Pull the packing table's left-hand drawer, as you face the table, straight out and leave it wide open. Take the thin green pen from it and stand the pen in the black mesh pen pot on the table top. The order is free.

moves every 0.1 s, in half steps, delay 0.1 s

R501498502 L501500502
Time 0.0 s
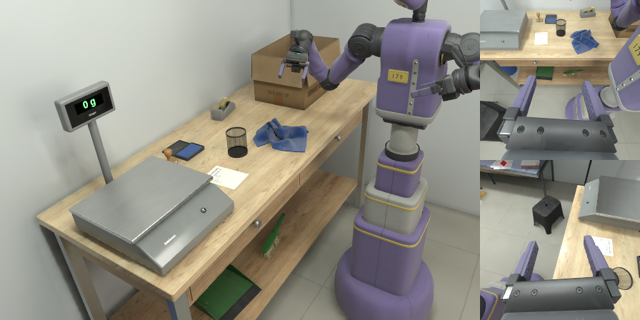C532 R529631579468544416405488530068e572656634 L609623517425541551561512579068e689634508

R499510487506504492500 L504498502
R494526466517510480500 L505494503
R489538448525518470500 L505492503
R486546438531522465500 L504490502500502500500
R487548434532524464500 L507490502
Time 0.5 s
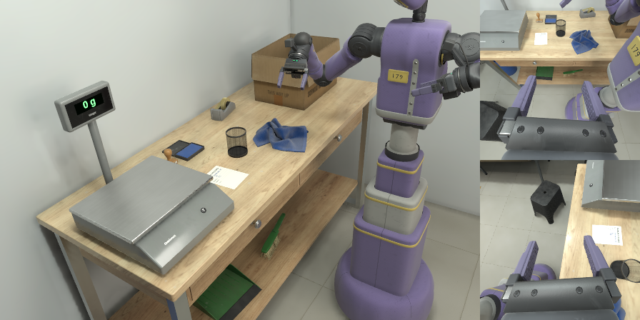C532 R527638570470560426407500538068e566652635 L610622518425541551561512579068e689634508

R487548434532528464500 L507490502500502500500
R490544443527532471500 L508490503
R490536453523534480500e437428462 L507490505
R491530460517534486500e453460446 L507490505498502501500
R491528463513542494500e469504428 L508488503
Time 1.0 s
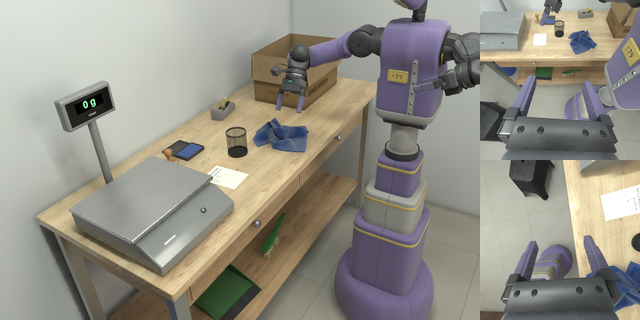C532 R523650554472584454423510564068e545632629 L611619518426542552562512578068e690632507

R491526460510550499500 L510486502500502500500
R495518464508552509500 L510486502
R499512474507552518500e492514427 L508486503500502500500
R501504486507550523500e490494434 L508486503
R500500494511546528500e492490436 L508486503501502502500
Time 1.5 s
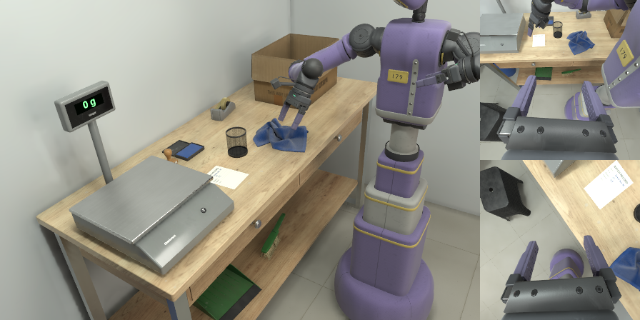C532 R521656544451584479461500592068e540636608 L612616518427542553563513577068e689631506

R503502495514540525500e492482436 L507488505
R505504493517534520500e486454438 L505490503500502500500
R505506493520528517500e484426437 L505492503
R504512489531526518500e497418415 L505490503498502501500
R500516479540522518500e518436394 L505490503
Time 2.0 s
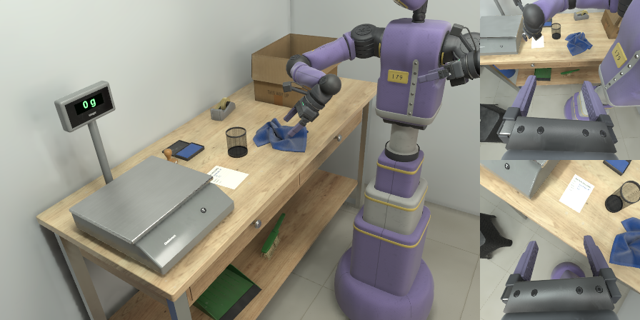C532 R522657542432572512495479598068e537626592 L613613518427541555564513576068e689630505

R497520460539498517500e531460404 L504490502500502500500
R495530446533472511500e533480426 L504490502
R493534443528456505500e529488448 L505492503
R492534446520450501500e522496465 L505492506
R493530456516454500500 L502494506500502500500
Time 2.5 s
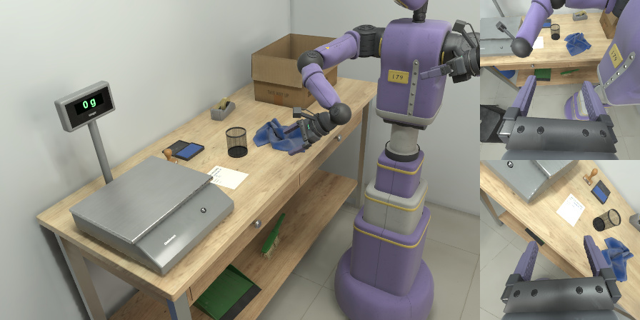C532 R520665528420556520486449585068e544615570 L615611518428542555565513575068e688629505

R497524466511464501500 L501494504
R500514482506478500500
hold
R501502504502498499500
hold
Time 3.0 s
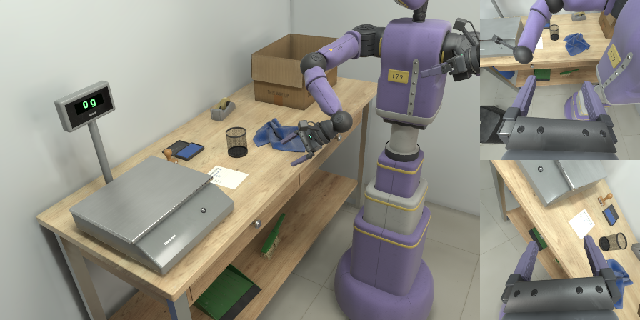C532 R519669521416554506469443576068e546616567 L615610518428541556565513574068e688628505

hold
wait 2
R501498507 L502500506
L501498507
L501498507
hold
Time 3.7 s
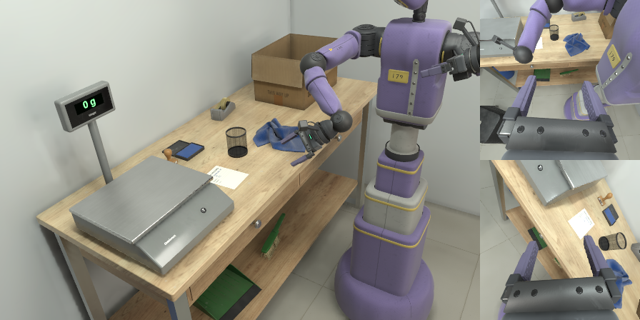C532 R519669522416555506469443576068e546616567 L615610519428541556566513574068e688628505

hold
R501500504
R501504504e502508499 L500504503e495506497
R501512504e500520500 L500512503e497512497
R500520503e498530501 L500520503e500518497
R500528503e497538500 L500530503e500526497
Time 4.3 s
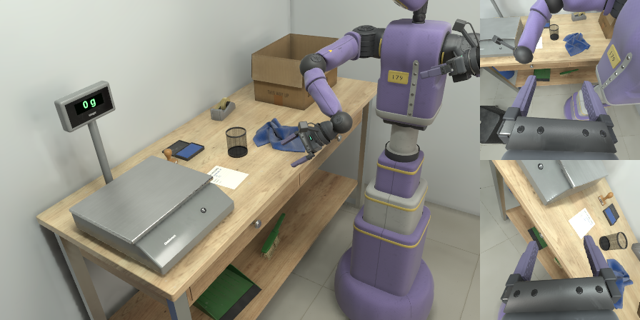C532 R520670522416555507469443576068e546618567 L615611519428541556565513574068e689629505

R500536503e497546500 L501538504e502534499
R500544503e499552498 L501544504e504538499
R500550503e500556497 L500550503e506542500
R501546504e499552498 L503546503e502540499
R501542504e499548498 L503542503e500540497
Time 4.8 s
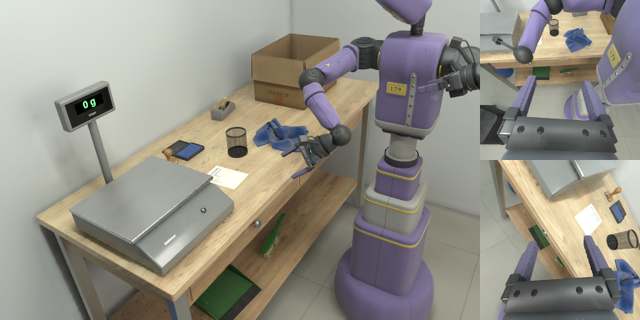C532 R519682522416555507469443576068e545631567 L615623519428541556565513575068e691638505

R500540503e497546497 L501540504e497540497
R500536503e497544497 L500536503e496538495
R500536503e497544497 L500536503e497536497
R500534503e497540497 L501534504e496536495
R501536504e497542497 L501538504e499538496
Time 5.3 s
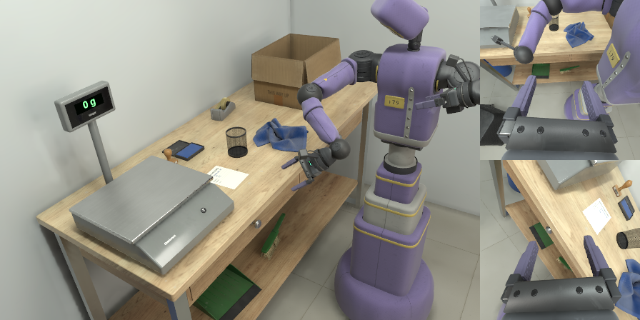C532 R519693522416555506469443576068e544643568 L615634518428541556565513574068e692648505

R501538504e496546498 L500538503e499540496
R500540503e497548497 L500540503e497540497
R500536503e497542497 L503536503e497538497
R500534503e497540497 L503534503e498536494
R500538503e496544495 L501538504e499538496
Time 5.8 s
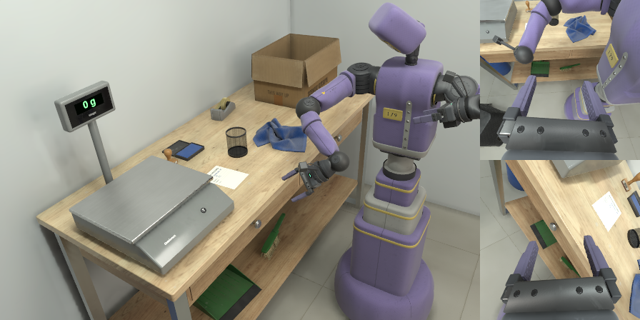C532 R519704522416555507469443576068e542655568 L615645518428541556565513574068e692658504

R500542503e497548497 L500542503e499542496
R500538503e497546497 L500540503e497540497
R500534503e497542497 L501536504e499536496
R501534504e495542497 L503534503e498536494
R503538503e495548497 L503538503e498542494
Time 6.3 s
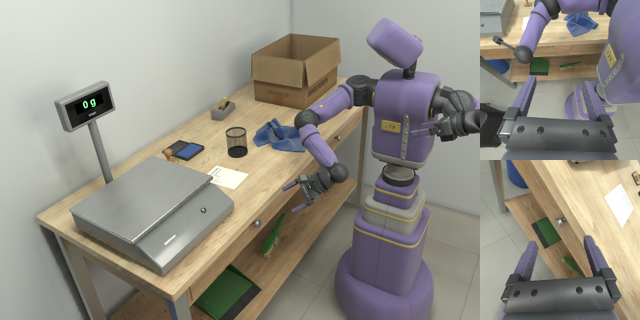C532 R519715522416555507469443576068e541667568 L614656519428542556565513574068e693667504

R501542502e496550495 L501544504e499544496
R500542503e495550497 L501544504e499542496
R500540503e496550498 L503542503e499542496
R500538503e496548498 L503540503e500538497
R500538503e496546498 L503538503e500536497
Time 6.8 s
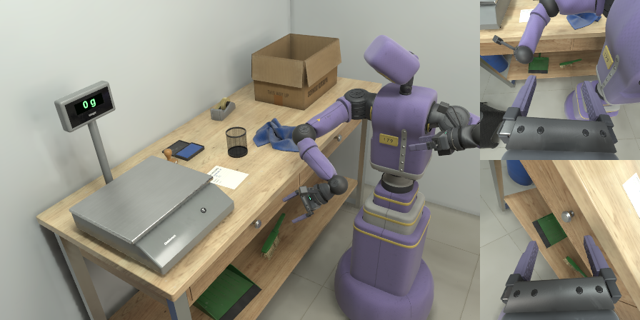C532 R519726522416555506469443576068e539680568 L615667519428542556565513574068e694678503

R500536503e496546498 L501536504e500536497
R500530503e496544498 L501532504e499532496
R501522502e493538498 L503524503e496530493
R500514503e496528498 L503514503e498522494
Re499516498 L503506503
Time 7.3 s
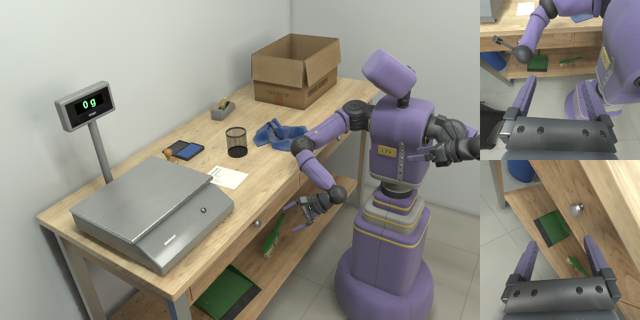C532 R519735522417555506469443576068e537692568 L615676519428542556565513574068e695686503

hold
hold
hold
R501500502
R500500503
R484504503506502495500
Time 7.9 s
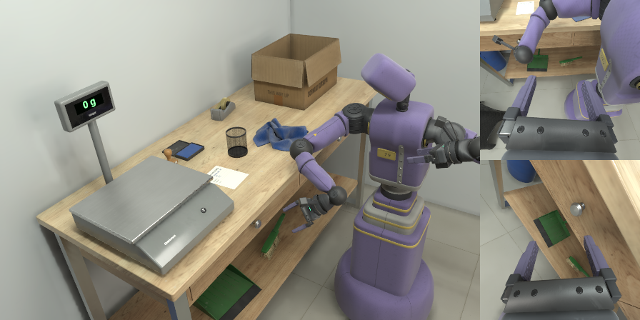C532 R519736522416555507469443576068e536693568 L615677519428541556565513574068e695688503

R466512506515504490500e501484492
R454516508522506486500e502474485 L501500504
R447516509525506483500e507482481
R445516511520506483500
R448518514515504484500
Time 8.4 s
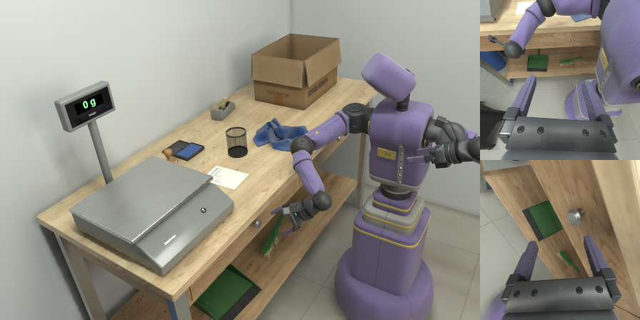C532 R508740523424561521465434567068e537690566 L615677519428542556565513574068e695687503

R454520517511502491500
R459520520505502496500
R466518519502500499500
R475516514
R482516510
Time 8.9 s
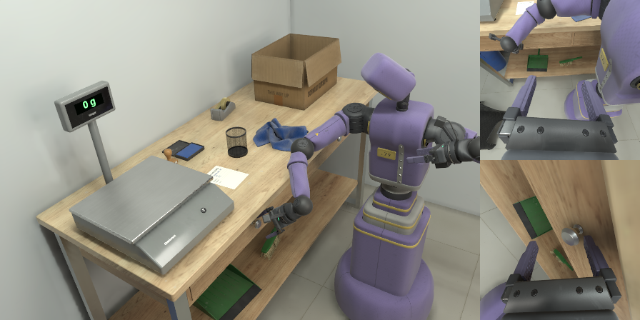C532 R496745527428565527462432563068e537691566 L614677519428542556565513574068e695687503

R488514508
R497514500497498500500
R509512492496496498500
R521510484495492497500
R533508477492490497500
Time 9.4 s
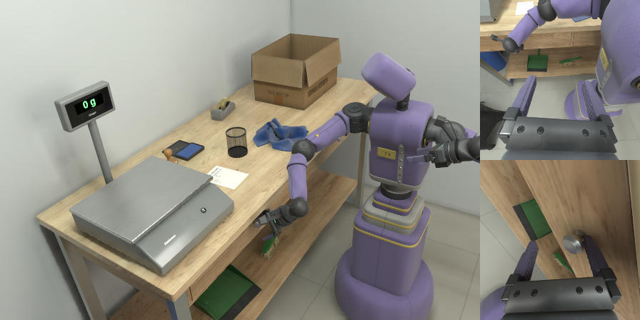C532 R494748528428565525462433563068e538693566 L614677519428542556566513574068e695687503

R551508464489486494500
R564506455486484491500
R570506449485482489500
R570506449484482490500
R573506447484480490500
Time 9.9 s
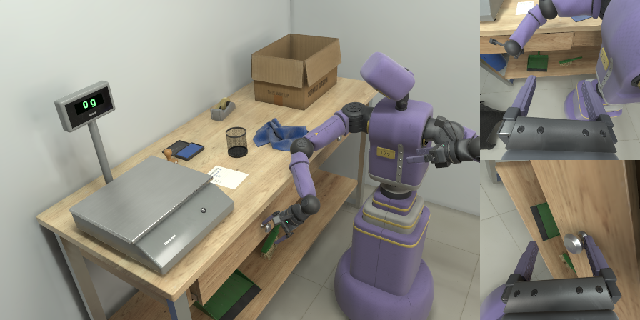C532 R504748520428569510452440564068e537692567 L615677519428542556565513575068e695687503

R576504447485478489500
R577504446487478488500
R577504446487480488500
R582504445487480488500
R582504445488480489500
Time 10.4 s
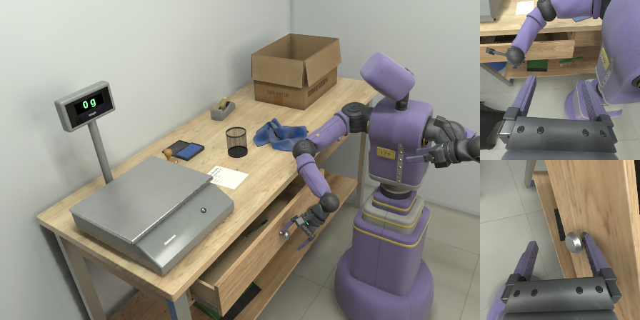C532 R521747509433573491439451562068e539693564 L614677519428542556566513574068e695688503

R580504446491480489500e522502467
R579504444491482489500
R579504444491484492500
R579504444491484492500
R577504446491484492500
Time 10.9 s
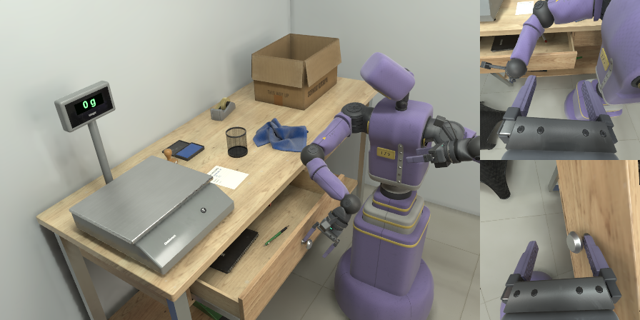C532 R539746497438575479430458557068e545693555 L614677519428542556566513574068e695688502

R577504446492484494500
R579504444490484495500
R580504443490484495500
R578504443492486497500
R576504444490486498500
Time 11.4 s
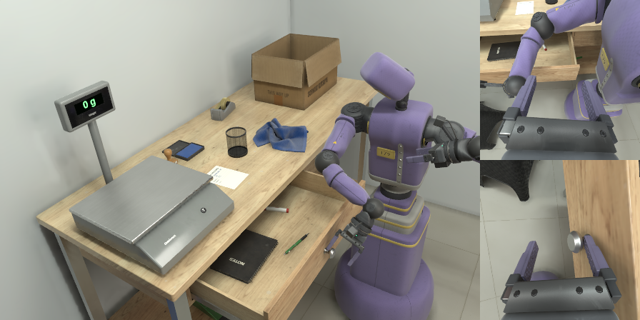C532 R557746486440574470425461554068e556695546 L614677519428542556565513574068e695688503

R575504445490486498500
R570504447492488499500
R563504453492488499500
R554504458492488499500
R542504466494490500500
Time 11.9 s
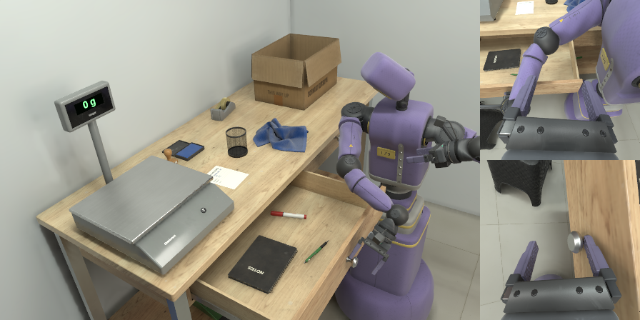C532 R571746475440571464424462553068e572697539 L614677519428542556565513574068e694688502

R533504474494490500500
R523504480
hold
hold
R509500495
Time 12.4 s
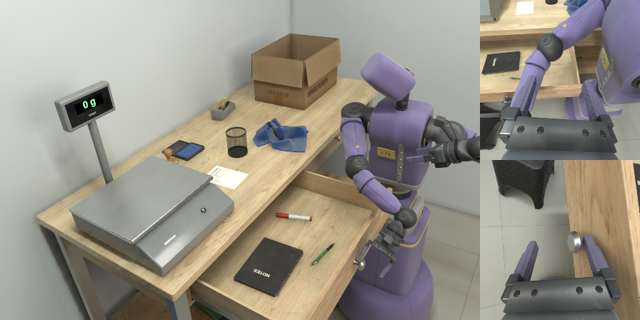C532 R575746473439570463424462553068e579697537 L614677519428542556566513574068e694688502

R508492503
R522478510
R536462514497494497492
R539440505492500491500
R523424496487508485480
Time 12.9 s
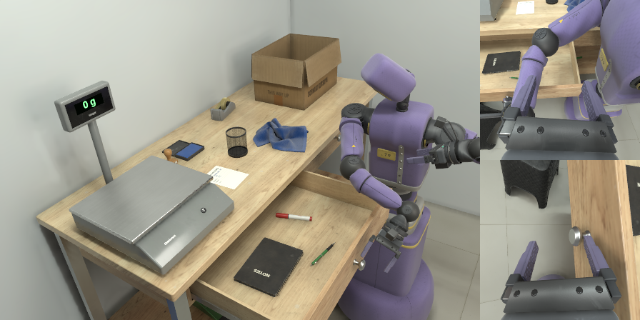C532 R580740474442571460422465551063e575695537 L615677519428541556566513574068e695688502

R490424495483514480500
R463430506480518477492
R448448540484516479500
R441466573488512484495
R442480588491508489500e408496559 L503500503
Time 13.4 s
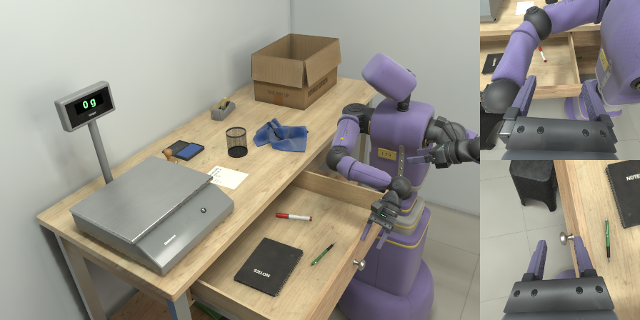C532 R573723478450574456425488565035e563687540 L615677519428541556566513574068e694688502

R443488595493508492494e415484567
R444492597496508493500e423484573
R445492596498506491497e432494580
R452494582498506494500e448500574
R463496564499506496500e465500560
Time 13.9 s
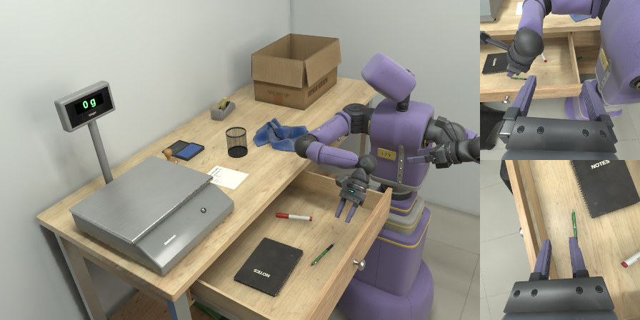C532 R558719503453575454428498570026e540685560 L615677519428541556566513574068e695688503

R481498536500504497500
R493500514
hold
hold
R501534504506500495500
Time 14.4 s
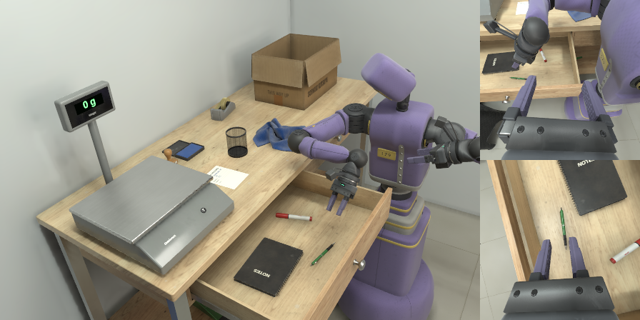C532 R554719509454576455430500571026e535684568 L615677519428541556565513574068e695687503

R501570507509498489500
R501586507512498487500
R502592509514498485500
R502594509514498485500
R501590510512498487500e508532503
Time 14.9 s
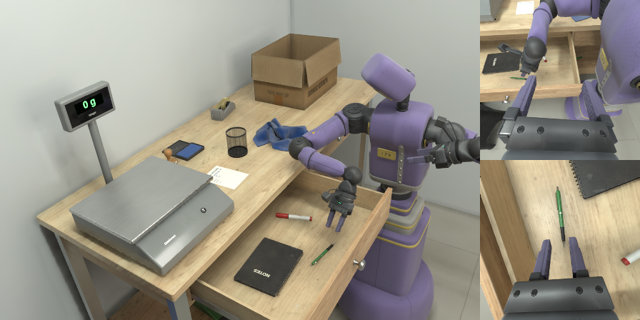C532 R554740510463585463429500570026e536693570 L615677519428542556565513574068e695687503

R500572506508498491500
R496552501503500495500
R496536498
R497522500500500500500
R498510501
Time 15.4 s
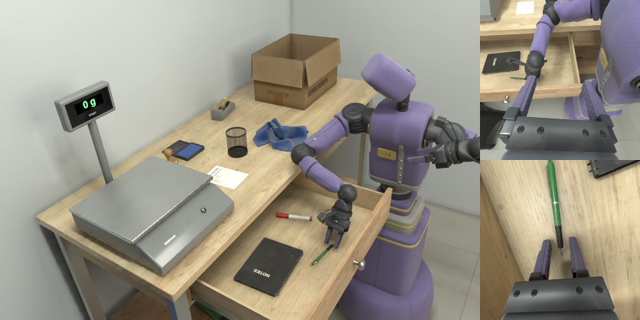C532 R554756510468589467429500570026e538700570 L615677519428542556565513574068e695687503

hold
R498500501500500500474
hold
hold
hold
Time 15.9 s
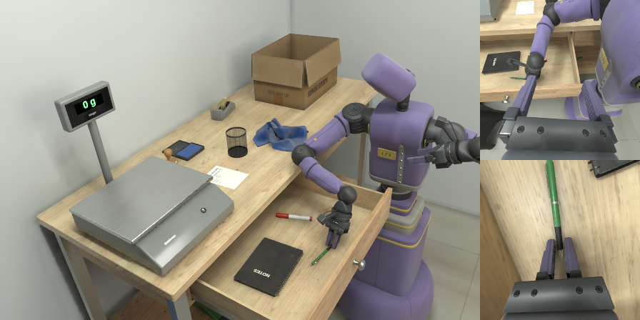C532 R553757510468589468429500570009e538701570 L615677519428541556565513574068e695687503

hold
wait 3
R505474506
R506446510499502498500
R496426514496510495500
R483418514492522494500
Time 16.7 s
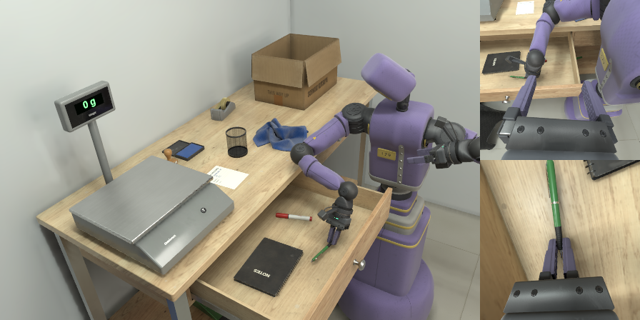C532 R554751511468589467429500570008e537698571 L615677519428541556566513574068e695688503

R467412513489532491500e482458519
R455406513487540488500
R448404514484546488500
R445406516483550486500
R445410522481550485500
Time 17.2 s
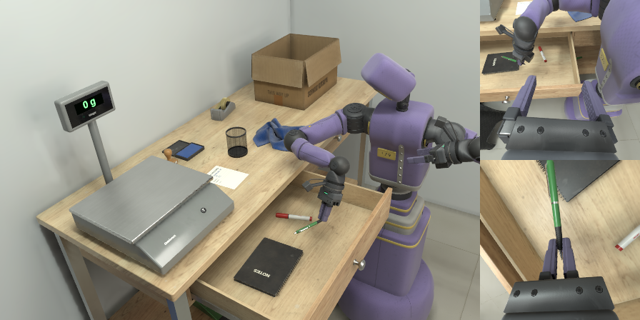C532 R545727514467589468455515588008e532688577 L615677519428541556566513574068e695687503

R444412527480550486500
R444418536478552487500
R445424543478552487500
R446430550477550486500
R448432556475550487500
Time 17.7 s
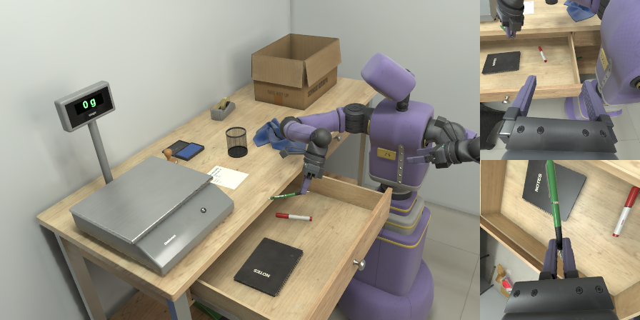C532 R529704522464587467503536593008e529680588 L615677519428541556566513574068e695687503

R449436560475550487500
R449440563473548487500
R450444568473548487500
R451444572473548487500
R451446572473548487500
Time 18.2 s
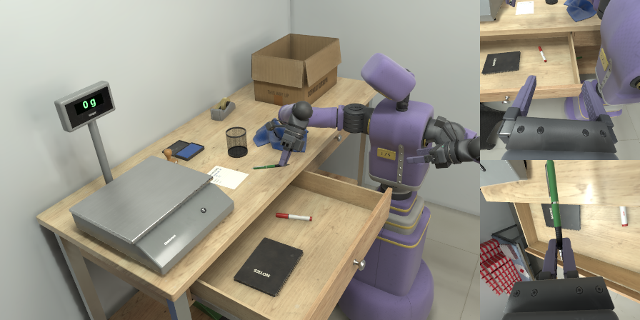C532 R515687538459584463549554569008e530676604 L615677519428541556566513574068e695687503

R450448573470546487500
R451450575470546487500
R453450573470546484500
R453452573468544485500
R451456575468544485500
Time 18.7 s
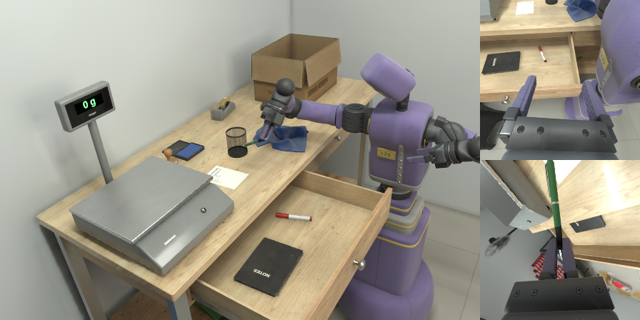C532 R501673558454579459578557524008e534674617 L615677519428542556566513574068e695688503

R453458573468544485500
R451462572467544484500
R451468572466542485500
R451472572466542485500
R453480573464542483500
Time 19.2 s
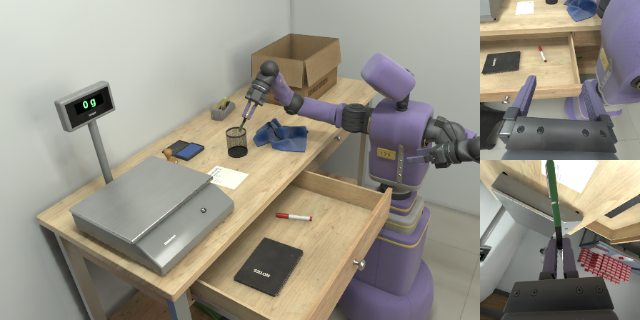C532 R487663579449573454586543473008e536673622 L614677519428542556566513574068e695688503

R451488572464540483500
R451496572463538485500
R454502569463536485500
R459502560468532485500
R470502545477524489500
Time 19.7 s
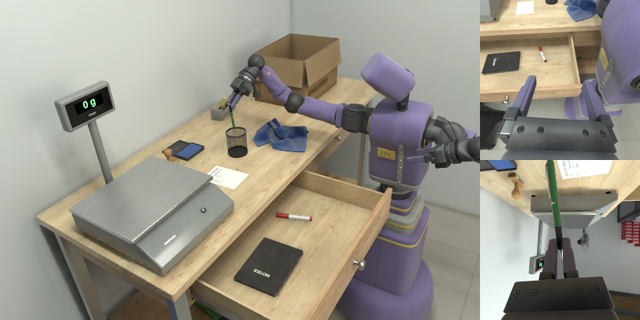C532 R474660599443565449573512433008e537672623 L614677519428542556566513574068e695688503

R486500523489514494500
R497498505
hold
hold
hold
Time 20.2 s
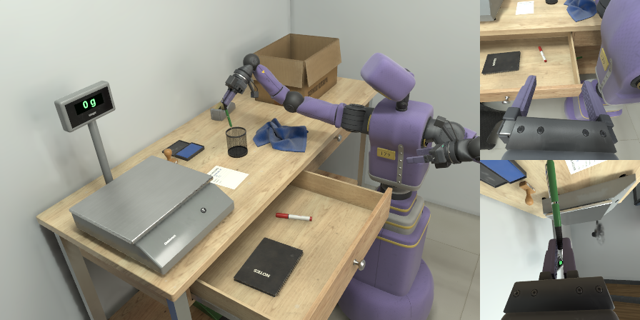C532 R469661605441563449565500424008e536670621 L614677519428542556566513574068e695688503

hold
R504498499
R506496495
hold
hold
hold
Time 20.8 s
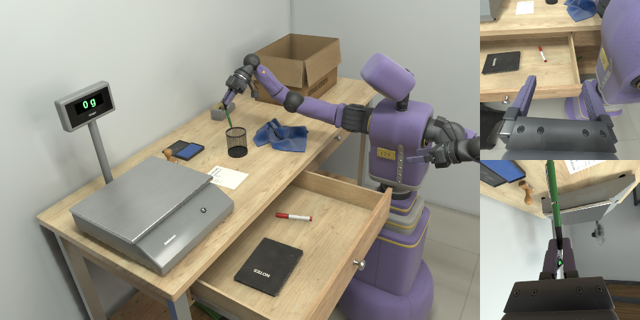C532 R469661604441563449565500424008e536671621 L614677519428542556566513574068e695688503

R505526503498500501500
R507554505
R510566505
R511572504
R511574504
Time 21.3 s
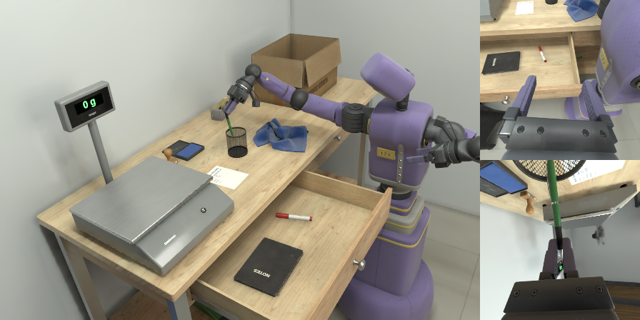C532 R470672604440562449565501424008e543674632 L614677519428542556566513574068e695688503

R510568505
R508552503e516516515
R507536502
R505524503
R505518503
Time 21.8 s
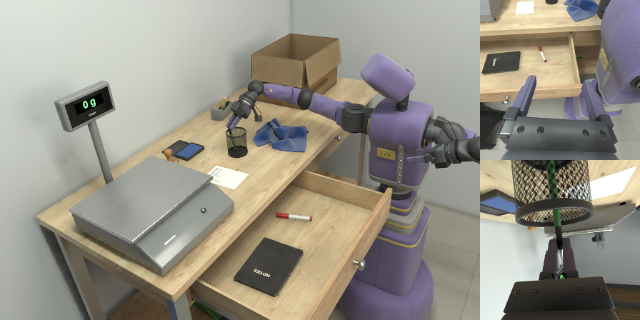C532 R471687605441562449565500424008e551677640 L614677519428542556566513574068e695688502

R504510502
hold
hold
hold
R503504503500500497517
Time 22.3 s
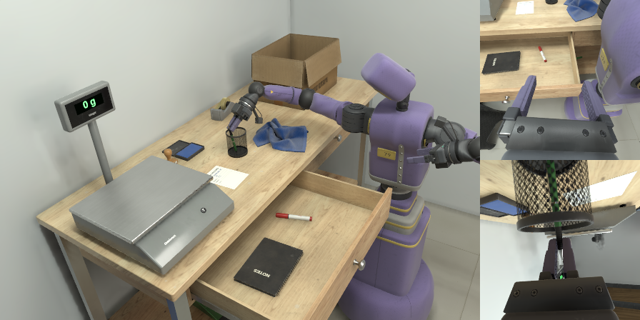C532 R472689605440562449566501424008e552678641 L615677519428542556565513574068e695688502

hold
R503500503
R507494502
R515486508
R522478516500500500509
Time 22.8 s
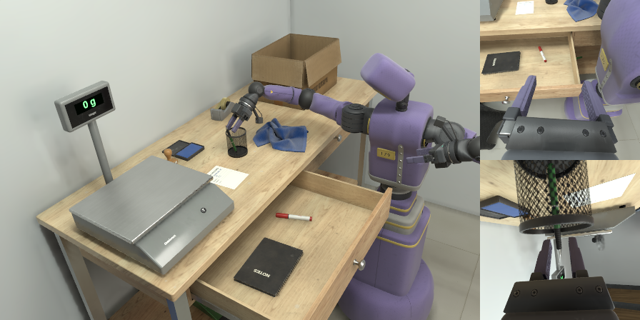C532 R472689606441562449566500424025e552678641 L614677519428542556566513574068e695688502

R526468520
R527458522500500500521
R528444523
R530434525500500500520
R528438520e493488495
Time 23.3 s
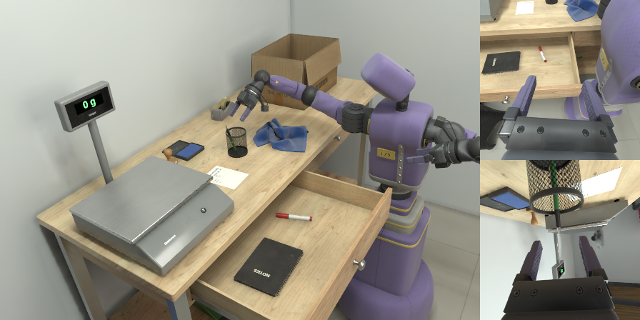C532 R479677612441563449565500424062e555676644 L614677519428542556566513574068e695688502

R522450516
R512472508
hold
hold
R501498502
hold
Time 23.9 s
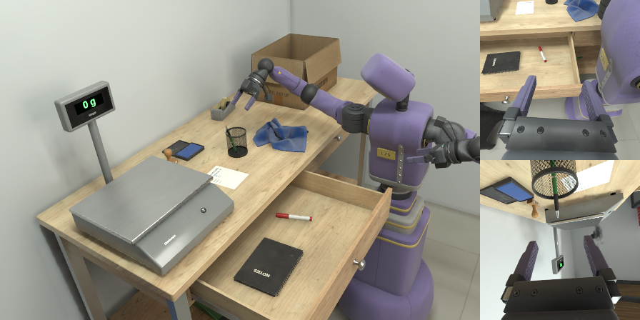C532 R483669614441563449565500424068e555674643 L614677519428542556566513574068e695688502

hold
hold
hold
hold
hold
